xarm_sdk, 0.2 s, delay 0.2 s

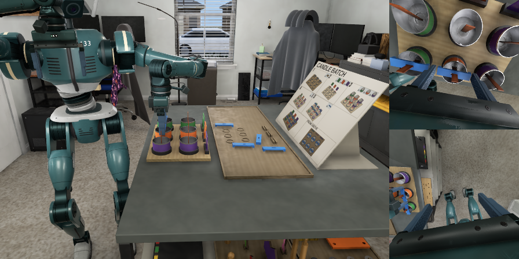R 416 1 275, 0 0 -100, 0 -100 0, 110. L 412 299 63, 1 0 -100, 96 -27 1, 83. Base. Camera 1312 128 430, -88 28 -38, 31 95 0
right.set_servo_cartesian([416.4, 1.2, 275.1, -179.9, 0.0, 0.0])
right.set_gripper_position(850)
left.set_servo_cartesian([412.4, 298.7, 62.8, 179.4, 0.0, 74.6])
left.set_gripper_position(642)
base.move(0.0, 0.0, 0.0)

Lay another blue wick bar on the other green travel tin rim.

right.set_servo_cartesian([416.4, 1.1, 275.1, -180.0, 0.0, -0.1])
left.set_servo_cartesian([416.5, 305.6, 104.1, 179.4, 0.0, 74.3])
base.move(0.1, 0.0, 0.0)
